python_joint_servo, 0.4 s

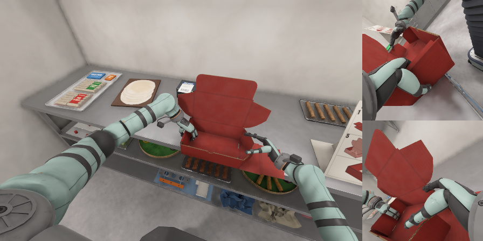R joints 22 25 -16 83 114 -45 25, 528 -98 954, -3 99 -11, 100 2 -5, 81, tips 13 -10 103, 17 86 105, 6 90 105. L joints 50 34 -37 66 113 -89 -41, 529 153 885, 0 0 -100, 0 100 0, 21, tips 12 -24 103, 15 -57 104, 3 -57 105. Torso joints 308. Base. Head 19 41. Camera 105 28 1441, 67 24 -70, 32 -95 -2
right.servo_j([0.377, 0.431, -0.272, 1.455, 1.990, -0.777, 0.442])
right.gripper.move(0.081)
right.move_thumb(0.013, -0.010, 0.103)
right.move_index(0.017, 0.086, 0.105)
right.move_middle(0.006, 0.090, 0.105)
left.servo_j([0.869, 0.600, -0.648, 1.156, 1.969, -1.561, -0.722])
left.gripper.move(0.021)
left.move_thumb(0.012, -0.024, 0.103)
left.move_index(0.015, -0.057, 0.104)
left.move_middle(0.003, -0.057, 0.105)
torso.move(0.308)
base.move(0.000, 0.000, 0.000)
head.move(0.331, 0.719)

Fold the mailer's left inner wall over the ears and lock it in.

right.servo_j([0.350, 0.336, -0.181, 1.389, 2.089, -0.857, 0.186])
right.move_thumb(0.014, -0.011, 0.103)
right.move_index(0.018, 0.090, 0.103)
right.move_middle(0.001, 0.089, 0.106)
left.servo_j([0.870, 0.598, -0.649, 1.153, 1.968, -1.561, -0.723])
left.gripper.move(0.002)
left.move_thumb(0.014, -0.034, 0.101)
left.move_index(0.017, -0.050, 0.103)
left.move_middle(0.003, -0.052, 0.103)
head.move(0.328, 0.720)
